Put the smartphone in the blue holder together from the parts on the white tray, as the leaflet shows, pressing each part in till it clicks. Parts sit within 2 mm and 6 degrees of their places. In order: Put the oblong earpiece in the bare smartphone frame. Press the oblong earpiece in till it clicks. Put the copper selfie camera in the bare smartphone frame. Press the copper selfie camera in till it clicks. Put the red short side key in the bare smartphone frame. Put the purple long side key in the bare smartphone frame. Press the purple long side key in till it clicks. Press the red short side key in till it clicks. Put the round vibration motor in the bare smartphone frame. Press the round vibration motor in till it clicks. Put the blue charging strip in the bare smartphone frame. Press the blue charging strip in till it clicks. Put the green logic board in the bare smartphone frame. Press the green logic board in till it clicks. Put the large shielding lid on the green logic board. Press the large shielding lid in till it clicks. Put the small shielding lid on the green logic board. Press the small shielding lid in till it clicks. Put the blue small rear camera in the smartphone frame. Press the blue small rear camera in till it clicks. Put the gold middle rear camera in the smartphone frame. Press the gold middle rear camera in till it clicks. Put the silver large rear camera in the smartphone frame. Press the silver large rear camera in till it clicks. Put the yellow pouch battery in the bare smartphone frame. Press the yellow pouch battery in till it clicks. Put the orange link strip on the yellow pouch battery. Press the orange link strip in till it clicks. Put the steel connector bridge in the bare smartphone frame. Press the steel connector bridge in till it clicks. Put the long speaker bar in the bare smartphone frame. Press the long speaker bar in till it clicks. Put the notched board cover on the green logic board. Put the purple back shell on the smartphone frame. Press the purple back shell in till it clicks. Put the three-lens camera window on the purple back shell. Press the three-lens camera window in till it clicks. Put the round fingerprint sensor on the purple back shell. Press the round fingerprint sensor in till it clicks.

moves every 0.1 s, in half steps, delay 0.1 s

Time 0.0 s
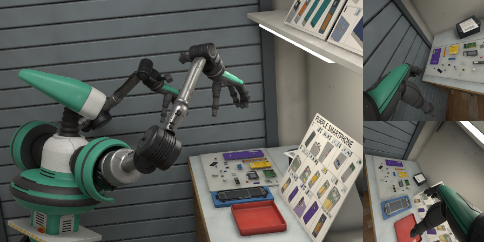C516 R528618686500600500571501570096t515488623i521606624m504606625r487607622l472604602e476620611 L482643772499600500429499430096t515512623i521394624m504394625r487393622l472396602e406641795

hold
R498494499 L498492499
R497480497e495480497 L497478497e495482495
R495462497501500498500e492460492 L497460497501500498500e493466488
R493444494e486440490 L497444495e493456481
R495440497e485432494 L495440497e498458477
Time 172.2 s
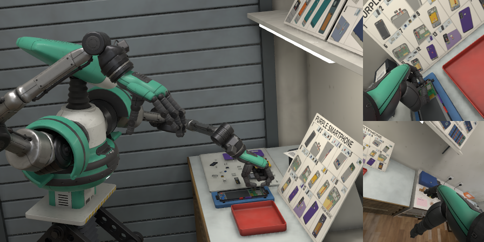C516 R480590549499600500597501475096t515488623i521606624m504606625r487607622l472604602e384584558 L550693701501600499400501498008t518469606i518436608m506456574r490460566l479461559e479646774

L508514500500492497500t499505500
L507516501500492497500t500502500
L506514500500492500500
L506514500500492500500
L506514500
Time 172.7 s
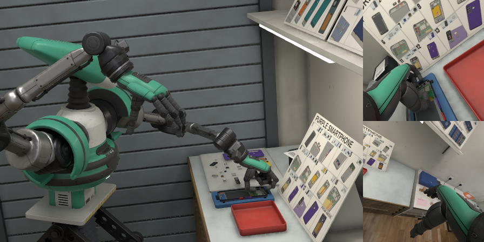C516 R480590549499600500597501476096t515488623i521606624m504606625r487607622l472604602e384584558 L552697701501600500400501491019t517477606i517429608m506456574r490460566l479461559e480648772

L501514501
L501508501
L504504501
L508500500
L507500501
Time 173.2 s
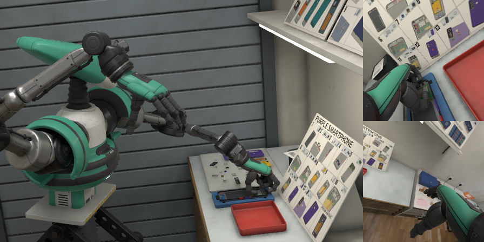C516 R480590549499600500597501476096t515488623i521606624m504606625r487607622l472604602e384584558 L553699701502600500401501490019t517477606i517429608m506456574r490460566l479461559e480649771

L504498501
hold
L497500500
L493500499
L490496499
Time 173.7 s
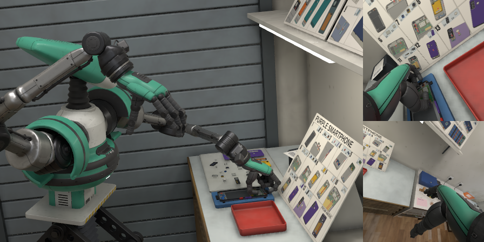C516 R480590549499600500597501475096t515488623i521606624m504606625r487607622l472604602e384584558 L553699701502600500401502490020t517477607i517429608m506456574r490460566l479461559e480649771

L494490500
L497488500t500495500i500505500
L497486500500498497500
L496488499i500505500
L494488500t500498500i500505500
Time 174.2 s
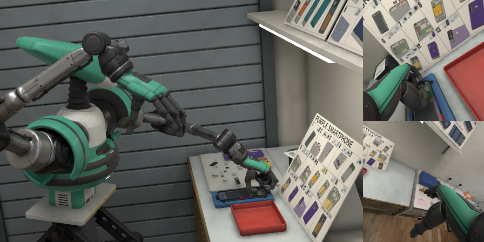C516 R480590549499600500597501476096t515488623i521606624m504606625r487607622l472604602e384584558 L552697701503600500401503489014t517473607i517433608m506456574r490460566l479461559e480648771

L496488502i500505500
L496486502500502497500t501498500i501505500
L494488500t501497500i501505500
L494488500t500496500i501505500
L494488500501500499500t500496500i501505500
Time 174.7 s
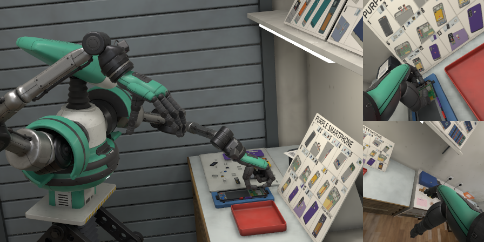C516 R480590549499600500597501476096t515488623i521606624m504606625r487607622l472604602e384584558 L551694701504600500401504490006t518470607i518440608m506456574r490460566l479461559e480648773

L496488499t499496500i500505500
L497492500t500497500i500505500
Lt500497499i500505499
L499498501t500497499
Lt500497500
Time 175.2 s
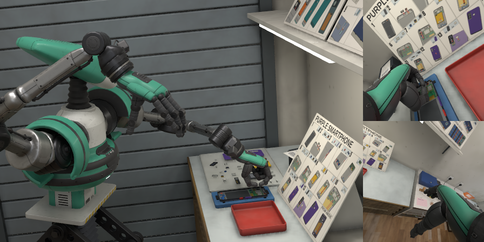C516 R480590549499600500597501475096t515488623i521606624m504606625r487607622l472604602e384584558 L550692701505600500401505490000t518464606i519448608m506456574r490460566l479461559e479647773

Lt500497500i500501500
L500502500500498500500t500504500i499490500
L503506500t500510500i498485500
L504512498499496501500t500513501i498483500
L506512500t499511502
L503512500500496503500t499506501
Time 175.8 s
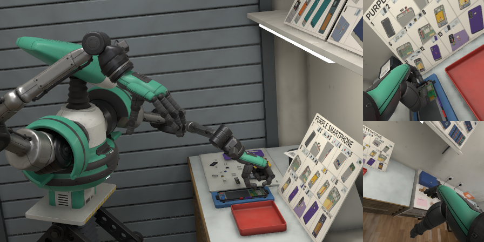C516 R480590549499600500597501475096t515488623i521606624m504606625r487607622l472604602e384584558 L550693701505600500401505488011t517471607i517434608m506456574r490460566l479461559e480647772

L503510500t500502499
L503512500
L506512500500496500500
L506512500
L506510500500496503500
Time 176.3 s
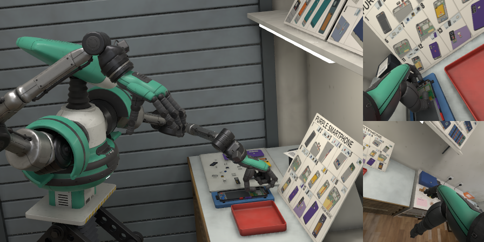C516 R480590549499600500597501476096t515488623i521606624m504606625r487607622l472604602e384584558 L551696701503600500401503485019t517477606i517430608m506456574r490460566l479461559e480649771

L503510500
L503510500
L501508501
L504504501
L507500501
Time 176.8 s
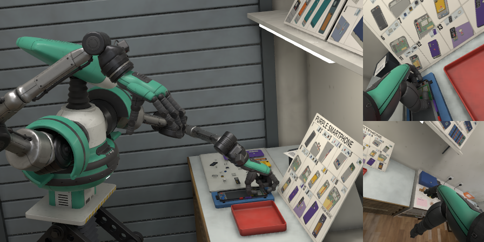C516 R480590549499600500597501476096t515488623i521606624m504606625r487607622l472604602e384584558 L552699701502600500401502484019t517477606i517430608m506456574r490460566l479461559e481650770

L507500501
hold
hold
L497498500
L493498499
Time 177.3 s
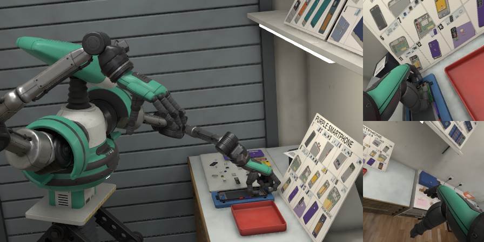C516 R480590549499600500597501475096t515488623i521606624m504606625r487607622l472604602e384584558 L553699701502600500401502484019t517477606i517430608m506456574r490460566l479461559e481650769

L490496499
L494492500e502492504
L497488500t500495500i500505500e504490504
L497486500
L494488500500500497500i501505500
